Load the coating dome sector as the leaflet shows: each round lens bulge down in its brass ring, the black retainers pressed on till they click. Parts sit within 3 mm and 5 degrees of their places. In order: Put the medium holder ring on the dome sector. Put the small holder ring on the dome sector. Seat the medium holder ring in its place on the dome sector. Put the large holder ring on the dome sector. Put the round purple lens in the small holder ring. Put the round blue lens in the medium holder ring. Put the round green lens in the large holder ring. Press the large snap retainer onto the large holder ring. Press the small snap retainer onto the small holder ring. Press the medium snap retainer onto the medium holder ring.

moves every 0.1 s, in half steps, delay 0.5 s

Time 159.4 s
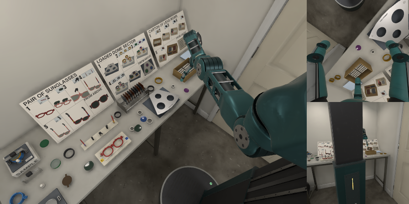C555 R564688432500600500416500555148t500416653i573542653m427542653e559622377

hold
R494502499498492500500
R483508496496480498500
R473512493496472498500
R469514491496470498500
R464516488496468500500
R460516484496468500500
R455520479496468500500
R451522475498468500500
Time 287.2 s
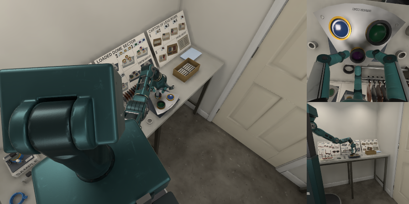C555 R512724424500600500407500463048t500468652i528516652m472516653e483666353

Rt500505500i496498500m504498500
R500498500t500504500i496498500m504498500
Rt500505498i495497498m506497498
Rt500514494i483490491m517490491
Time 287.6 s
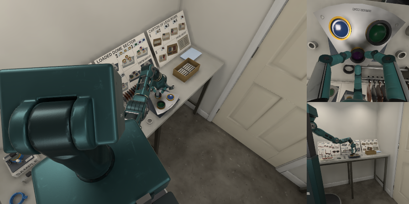C555 R512724424500600500407500463039t500472652i524514652m476514652e483666353

R500502500t500502499i498499499m502499499
R500504500t500506498i493496497m507496497
R500508500t500492504i508505505m491505505
R500512500t500494503
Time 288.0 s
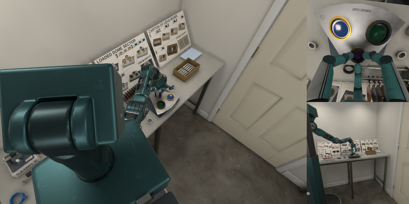C555 R512723424500600500407500463028t500478652i520511652m481511652e483666353

R500514500
R500518498
R500524498t500495502i504502502
R500526498m496502502
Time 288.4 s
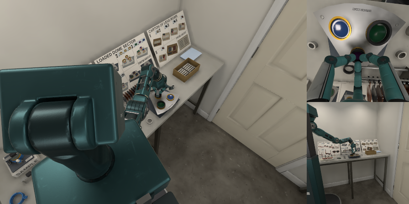C555 R512724424500600500407500463010t500486649i511506648m489506648e483666353

R500524498t500494502i505503502m495503502
R498512498t500493503i506503503m495503503
R498500498t500492503i506504503m494503503
R500494498t500492503i507504503m493504503
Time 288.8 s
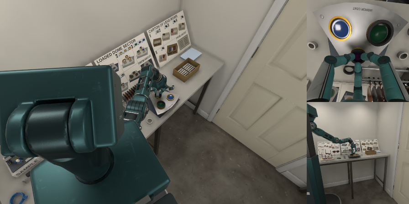C555 R512725424500600501407501463019t500483651i515509651m485509651e483665353

R500492498t500491502i508505502m492505502
R500492498t500493500i512507501m488507501
Rt500491499i511507500m489506500
Ri506504499m494503499
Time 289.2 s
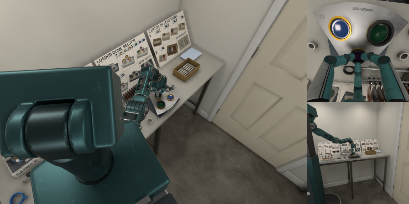C555 R512725424500600501407501463020t500481651i516509651m484509651e483665353

Ri502501499
Rm500500499
R500502500
R500510498
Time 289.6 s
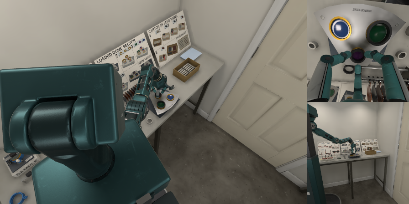C555 R512724424500600500407500463044t500470654i527515654m473515654e483666353

R498518498
R498522500
R500516500
R500508500
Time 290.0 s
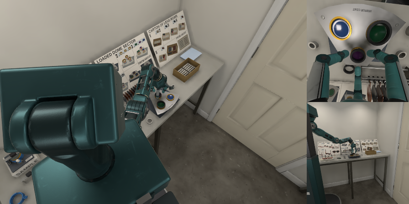C555 R512724424500600500407500463053t500465653i530518653m470518653e483666353

hold
R500500500
R500500500t500502500i498499500m502499500
Rt500504499i495497499m505497499
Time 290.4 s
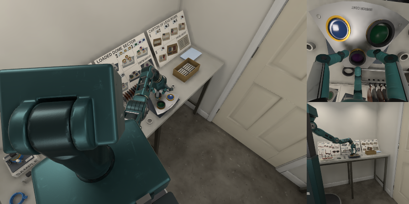C555 R512727424500600500407500463053t500465653i530518653m470518653e483666353

Rt500502500i498499500m502499500
Rt500509497i489494496m511494496
Rt500502500i498499500m501499500
Rm499501501
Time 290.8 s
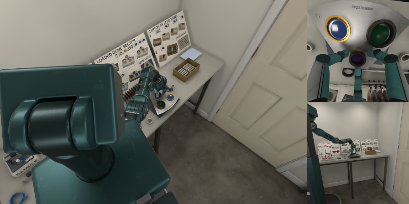C555 R512728424500600500407500463053t500465653i530518653m470518653e483666353

Rt500512496i485491494m515491494
Rt500525489i469482482m531482482
Rt500533482i461477471m540477471
hold
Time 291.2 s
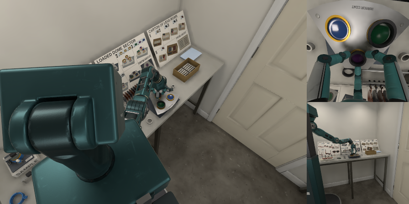C555 R512728424500600500407500463042t500470652i525515652m475515651e483666353

Rt500530483
Rt500530484
hold
hold
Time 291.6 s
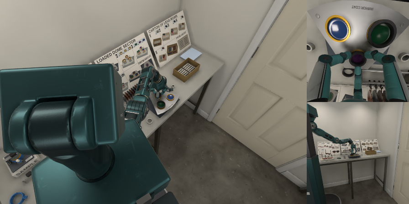C555 R512728424500600500407500463039t500472651i524514652m476514651e483666353

R498498500
R498496500
R498494500
R498492500
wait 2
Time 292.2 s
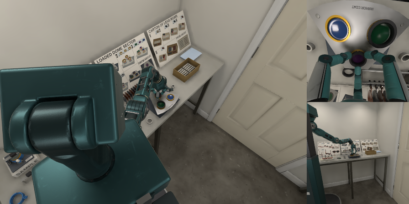C555 R512728424500600500407500463038t500473651i524514651m476514651e483666353

hold
R502502500
R502506498
R502506498
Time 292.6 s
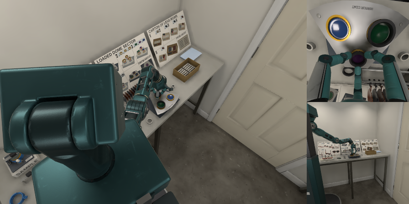C555 R512727424500600500407500463038t500473651i524514651m476514651e483666353

R500506498t500523489i469483481m531483481
Rt500508497i488494495m512493495
Rt500499500i500500501m500500501
Rt500499500i501501500m499500500
Rt500499500i501501500m499501500
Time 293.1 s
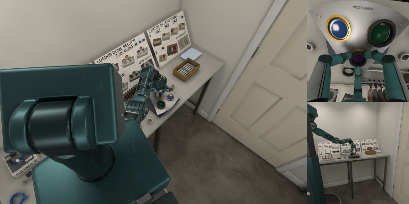C555 R512727424500600500407500463038t500473651i524514651m476514651e483666353

Rt500499499i501501499m499501499
Rt500496500i505503500m496502500
Rt500494500i506503500m495503500
Rt500495502i505503501
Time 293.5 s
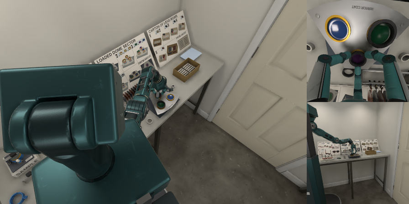C555 R512728424500600500407500463043t500470651i525515652m474515652e483666353

Rt500497501
hold
hold
R500486500
R500474500
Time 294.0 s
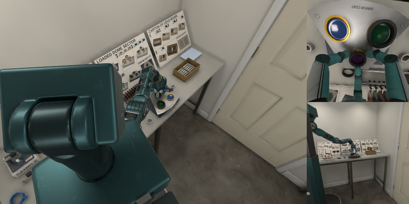C555 R512728424500600500407500463051t500467651i529517652m471517652e483666353

R497464492
R494462481
R487464455
R478472428
R468484407
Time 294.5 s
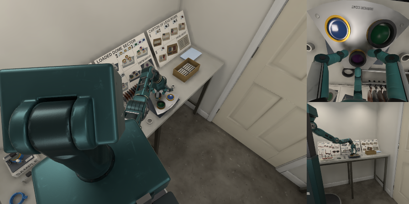C555 R512727424500600500407500463057t500464652i532518652m468518652e483666353

R461492400498498500500
R447498403498494500500
R436502413498490500500
R423502422496486500500
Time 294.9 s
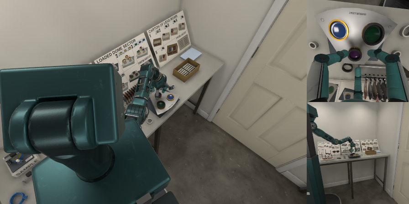C555 R511720420500600501407500463057t500464652i532518652m468518652e482671349

R418502429496484500500
R413502437498480500500
R413502443498480500500
R427500456498482500500
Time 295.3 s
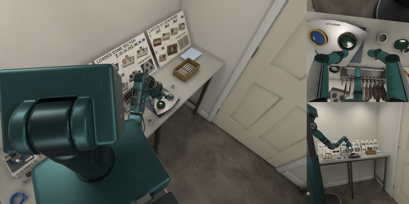C555 R502717401500600501408501462057t500464652i532518652m468518652e477687334

R444500470498484502500
R470502485
R489502495
hold
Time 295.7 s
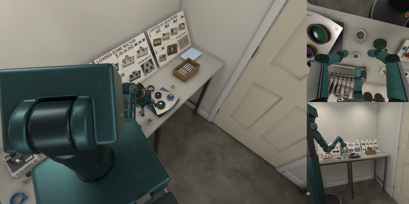C555 R486717386500600501412501452057t500464652i532518652m468518652e470696322

R500500500
hold
B500500494
B500500483
